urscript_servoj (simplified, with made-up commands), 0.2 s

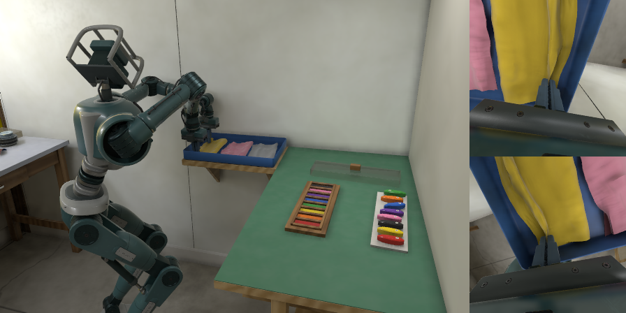R joints 121 -9 -123 92 -60 49 40, 396 108 27, 10 11 -99, 69 -73 -1, 2. L joints 105 46 -113 91 -79 78 -92, 503 253 25, -1 0 -100, -72 70 1, 2. Torso joints 266. Base. Camera -85 -1529 658, 35 86 -36, 92 -39 -3
right: servoj([2.1169, -0.1525, -2.1516, 1.6100, -1.0427, 0.8570, 0.7053])
right: rq_move(249)
left: servoj([1.8342, 0.7960, -1.9736, 1.5967, -1.3866, 1.3626, -1.6012])
left: rq_move(250)
set_torso([0.266])
set_base([0.000, 0.000, 0.0000])

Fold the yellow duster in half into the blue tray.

right: servoj([2.1139, -0.1557, -2.1580, 1.6100, -1.0504, 0.8529, 0.7017])
right: rq_move(255)
left: servoj([1.8268, 0.7922, -1.9747, 1.5911, -1.3905, 1.3561, -1.6023])
left: rq_move(243)
